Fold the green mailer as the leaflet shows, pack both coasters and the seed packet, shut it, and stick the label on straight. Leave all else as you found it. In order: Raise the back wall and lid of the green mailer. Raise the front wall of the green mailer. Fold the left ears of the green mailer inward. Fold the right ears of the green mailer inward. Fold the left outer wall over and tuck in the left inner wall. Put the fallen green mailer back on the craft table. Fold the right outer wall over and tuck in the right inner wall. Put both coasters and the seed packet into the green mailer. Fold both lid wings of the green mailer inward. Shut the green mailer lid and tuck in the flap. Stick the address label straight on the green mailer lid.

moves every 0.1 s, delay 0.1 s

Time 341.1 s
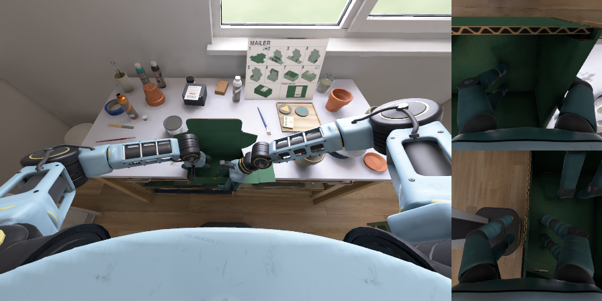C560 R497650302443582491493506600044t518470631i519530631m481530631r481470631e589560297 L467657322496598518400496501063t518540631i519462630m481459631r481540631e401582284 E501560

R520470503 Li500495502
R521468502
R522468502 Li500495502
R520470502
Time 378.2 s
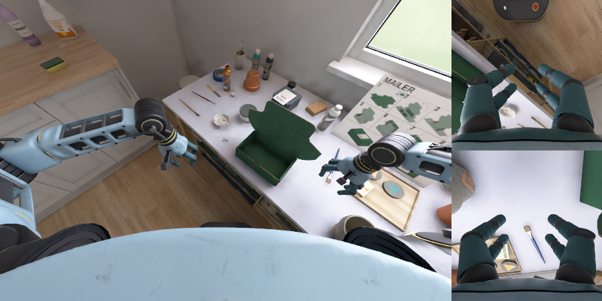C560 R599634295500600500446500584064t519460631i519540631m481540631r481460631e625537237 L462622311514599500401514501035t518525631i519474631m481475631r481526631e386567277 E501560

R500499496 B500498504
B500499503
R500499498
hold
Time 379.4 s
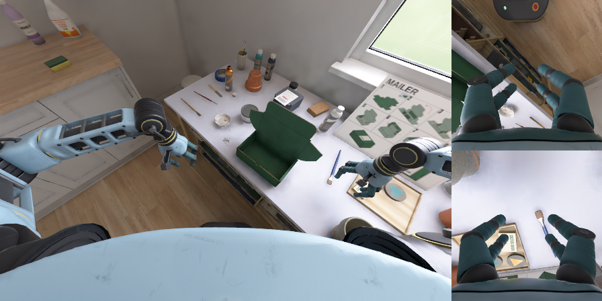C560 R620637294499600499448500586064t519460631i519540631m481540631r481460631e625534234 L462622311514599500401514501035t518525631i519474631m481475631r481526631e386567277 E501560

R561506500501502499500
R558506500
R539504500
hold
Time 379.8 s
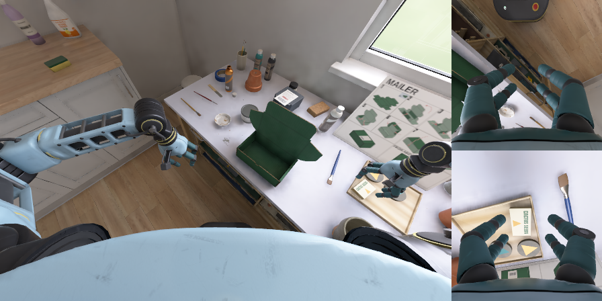C560 R642639294499600500450499587064t519460631i519540631m481540631r481460631e625538235 L462622311514599500401514501035t518525631i519474631m481475631r481526631e386567277 E501560

R504500499
hold
R499499499
hold
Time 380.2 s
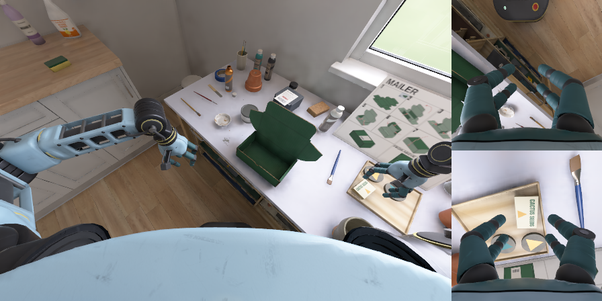C560 R645639294500600500450500587064t519460631i519540631m481540631r481460631e626539236 L462622311514599500401514501035t518525631i519474631m481475631r481526631e386567277 E501560

hold
R499498499
R498497499
hold
hold
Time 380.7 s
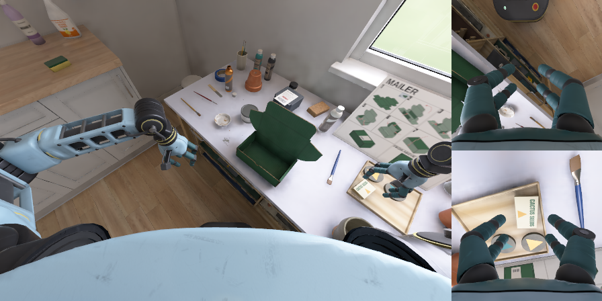C560 R645639294500600500450500587064t519460631i519540631m481540631r481460631e625538235 L462622311514599500401514501035t518525631i519474631m481475631r481526631e386567277 E501560

hold
R501513499
R503527500
R503536500
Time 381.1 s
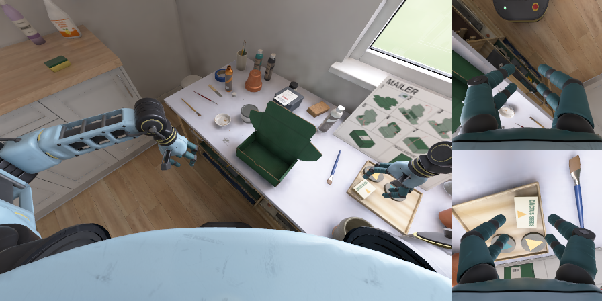C560 R645642295500600500450500587064t519460631i519540631m481540631r481460631e626542237 L462622312514599500401514501035t518525631i519474631m481475631r481526631e386567277 E501560

R502536500500500500500i500499500m500499501r500501500
R501526499t500504500i500494500m500493500r500506500
R501515497i500495500m500495500r500505500
R501506495i500495500m500495500r500505500
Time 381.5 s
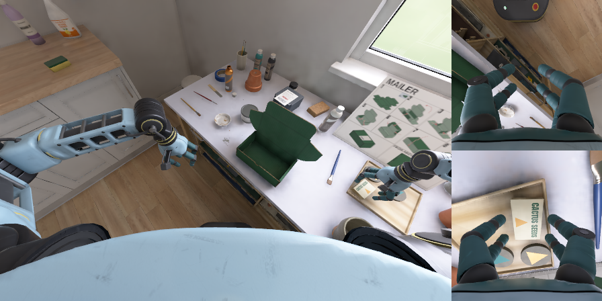C560 R646653294499600500450500587060t519462631i519538631m481537631r481462631e626549239 L462622311514599500401514501035t518525631i519474631m481475631r481526631e386567277 E501560

R502502494t500501500i500499500m500499500r500501500
R503501493t500501500
R503501493
R502502494
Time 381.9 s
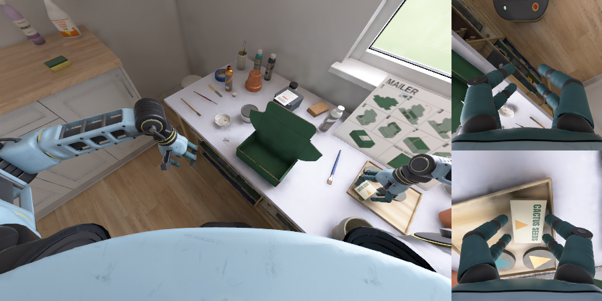C560 R647655293500600500450500587056t519464631i519536631m481535631r481464631e626549239 L462622311514599500401514501035t518525631i519474631m481475631r481526631e386567277 E501560

R501503496
R500504498
R500504498
hold
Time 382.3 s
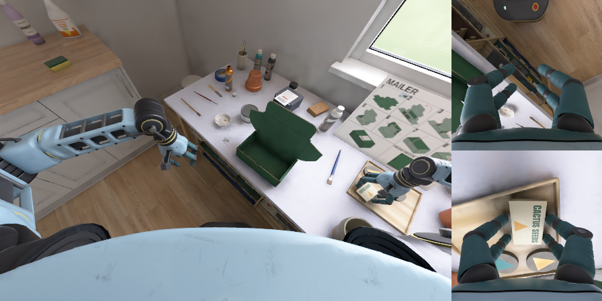C560 R648656292500600500450500587055t519464631i519536631m481535631r481464631e626550239 L462622311514599500401514501035t518525631i519474631m481475631r481526631e386567277 E501560

Rt500505500i500495500m500495500r500505500
hold
Rt500505500i500495500m500495500r500505500
Rt500502500i500499500m500500501r500501500
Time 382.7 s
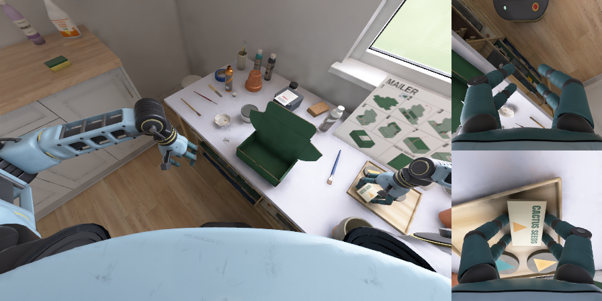C560 R648657291500600500450500587050t519467631i519533631m481532631r481467631e626550239 L462622312514599500401514501035t518525631i519474631m481475631r481526631e386567277 E501560

Rt500503499i500495499m500495499r500505499
Rt500507498i500489498m500489498r500511498
R499500500t500509498i500485497m500486497r500515497
R499496500
R499489500
R501479501500504500500r500513498
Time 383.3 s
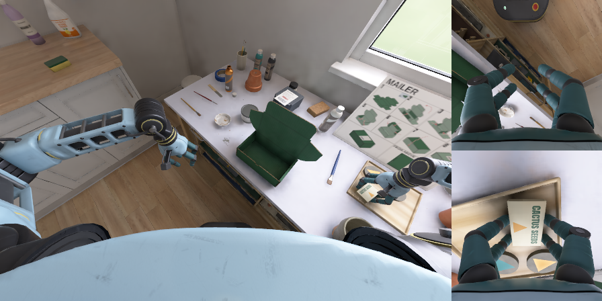C560 R648655292500600500450500587047t519469630i519532631m481531631r481468631e626549239 L462622311514599500401514501035t518525631i519474631m481475631r481526631e386567277 E501560

R502473503500509500500
R505478507500516500500
R508489510500521500500
R510496512500525500500
